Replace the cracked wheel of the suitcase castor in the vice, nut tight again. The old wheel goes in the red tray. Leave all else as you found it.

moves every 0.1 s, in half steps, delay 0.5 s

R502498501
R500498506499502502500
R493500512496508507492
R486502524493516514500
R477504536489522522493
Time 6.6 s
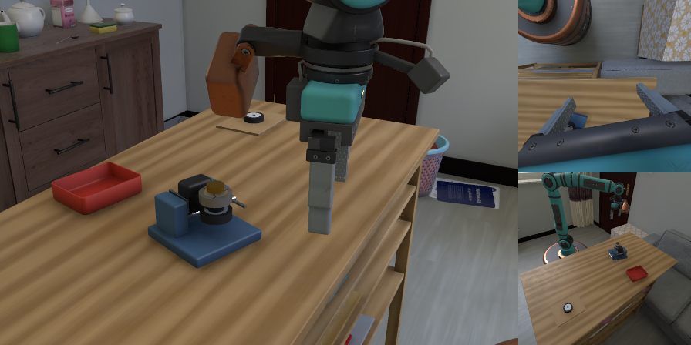C525 R519568381500600500475500403110

R469506543488528529500
R465508549486532533494
R465506550484536535500
R463506552484536535494
R464506554484538532500
R463506556486540529494
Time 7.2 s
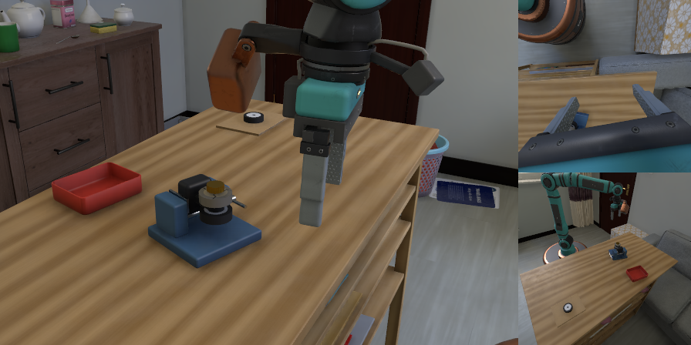C525 R516569384493600497467494406097

R463508561486542521500
R463510564486546512493
R464512566484548504500
R465512565486550501494
R466512565486550499500
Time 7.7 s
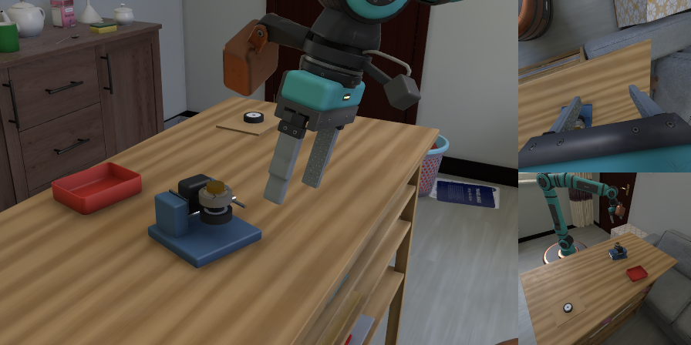C525 R509571394470595491449476417079

R465510564486550500494
R466512564485550498500
R466512565485550499494
R468512567486548496500
R467512567487548495500
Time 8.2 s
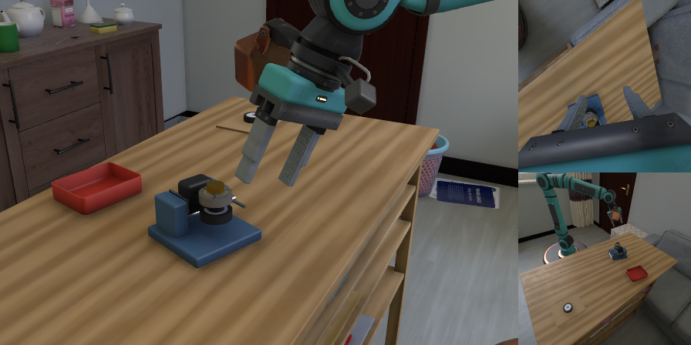C525 R501573406461592493428465440066

R471512562489546488500
R476510558491544479495
R481510551493542472500
R482512548494540469500
R485510547494540468500
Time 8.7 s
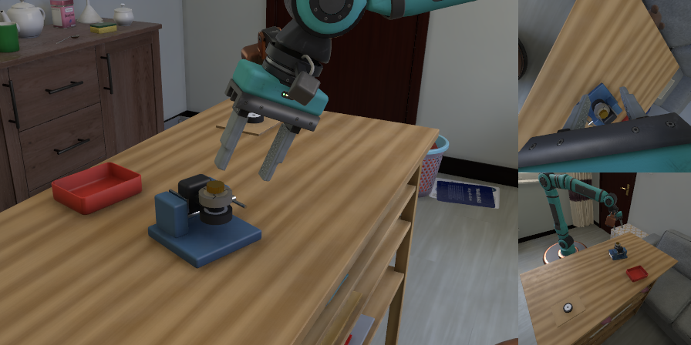C525 R494576419461592497412462471054

R483510548495540466496
R484510549495538466500
R484508546495536468500
R487506538496530474500
R491504530496524480500
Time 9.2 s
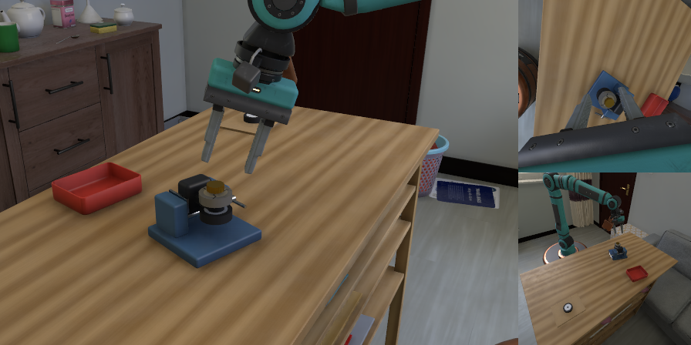C525 R489579429475597501403475501049

R496502519497514486500
R499500511498508492500
hold
hold
hold
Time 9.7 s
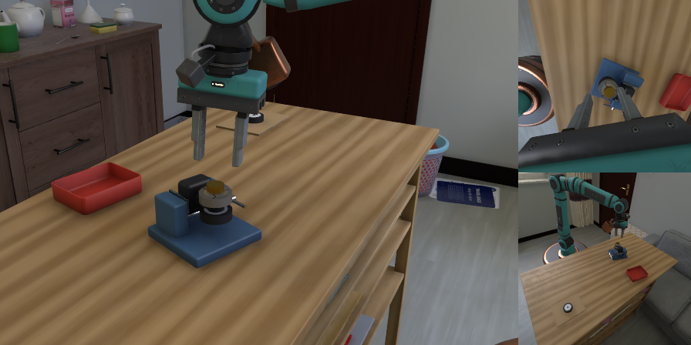C525 R486581438495600501403495525045

hold
hold
R503496501
hold
hold
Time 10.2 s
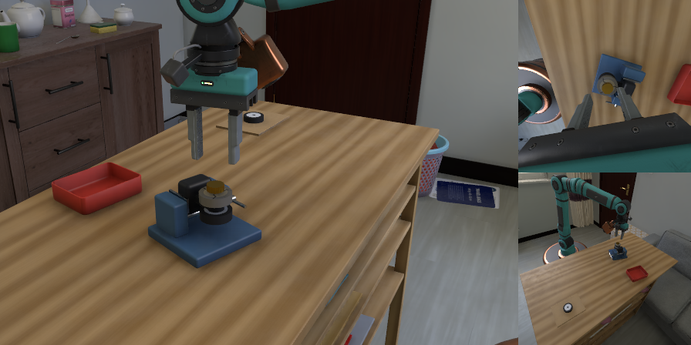C525 R486581440500600500405500530045

R504496499
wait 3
R501498502500502500497
R501506504500506500500
R500514506500514500497
R501528510500526500500
R500538513500534500500
R501548513500538500500
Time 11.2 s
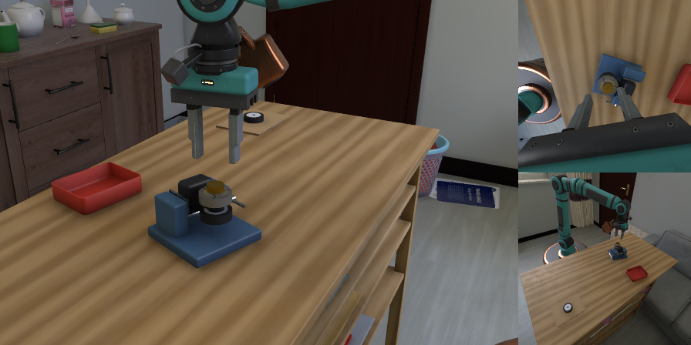C525 R486581440500600500405500530042

R500550509500534500497
R501546506501526502500
R502538503501516502500
R503524501
R503512501500504500500
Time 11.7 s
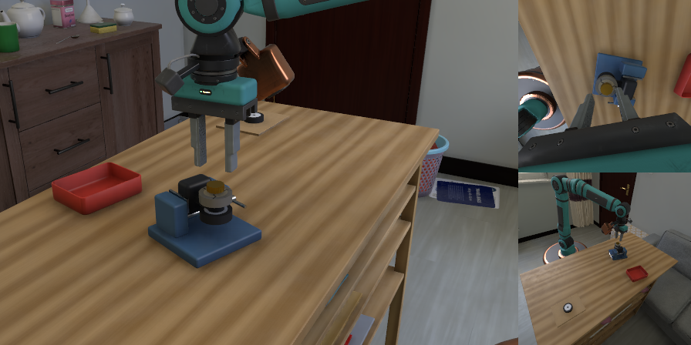C525 R485587442500600500411500545039

hold
hold
hold
hold
R500496500
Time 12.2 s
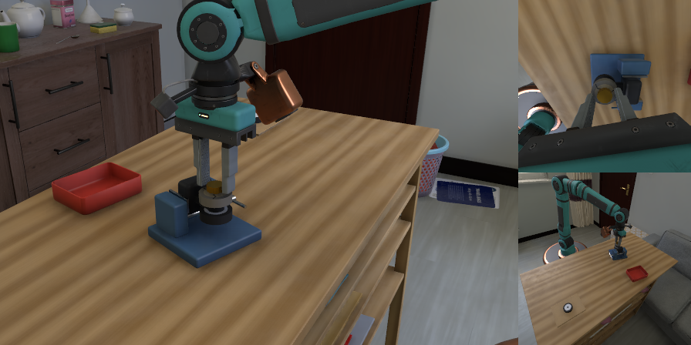C525 R485594442500600500417500555036

R500498500500500500464
hold
R502498499
hold
R502498499500492500500
R502498499500454500500
R502498499500408500500
